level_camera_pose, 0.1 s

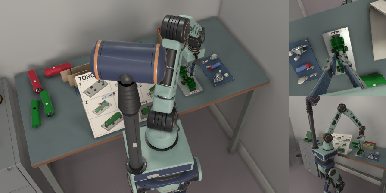R 210 1258 1148, 0 100 2, -93 1 -38, 12. Base. Camera 1355, -2 79 62, 100 3 0
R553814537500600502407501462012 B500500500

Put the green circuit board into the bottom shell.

R550819537500600500407500462000
